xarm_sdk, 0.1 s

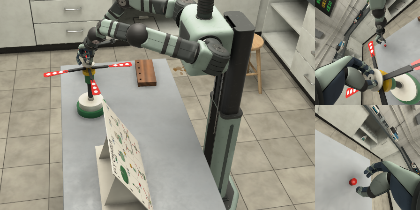R 538 -512 54, -1 0 -100, 85 -53 -1, 38, tips 12 14 104, 20 65 105, 6 64 105, -8 33 55. L 528 -173 282, 2 1 -100, -45 89 0, 13, tips 12 -19 105, 20 -44 105, 5 -47 106, -8 -36 47. Base. Camera 588 1469 1292, -19 -77 -61, -98 21 4
right.set_servo_cartesian([538.1, -511.5, 54.4, -179.5, 0.0, 57.8])
right.set_gripper_position(400)
right.move_thumb(12.4, 14.0, 104.4)
right.move_index(20.1, 65.0, 105.4)
right.move_middle(5.7, 64.1, 105.2)
right.move_ring(-7.9, 33.5, 55.4)
left.set_servo_cartesian([527.6, -172.8, 281.7, -179.8, 1.3, -153.0])
left.set_gripper_position(142)
left.move_thumb(11.8, -19.2, 104.7)
left.move_index(19.8, -44.0, 104.7)
left.move_middle(4.8, -46.5, 105.8)
left.move_ring(-8.2, -36.5, 47.2)
base.move(0.0, 0.0, 0.0)

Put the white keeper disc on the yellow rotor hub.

right.set_servo_cartesian([538.0, -511.4, 54.6, -179.5, 0.0, 57.8])
right.set_gripper_position(404)
right.move_thumb(12.5, 13.2, 104.3)
right.move_index(20.1, 65.1, 105.4)
right.move_middle(5.7, 63.7, 104.6)
right.move_ring(-7.9, 33.5, 55.6)
left.set_servo_cartesian([528.3, -172.0, 279.8, -179.8, 1.3, -153.0])
left.set_gripper_position(4)
left.move_thumb(11.1, -32.2, 101.7)
left.move_index(19.4, -42.1, 103.9)
left.move_middle(4.3, -36.4, 100.1)
base.move(0.0, -0.2, 0.0)
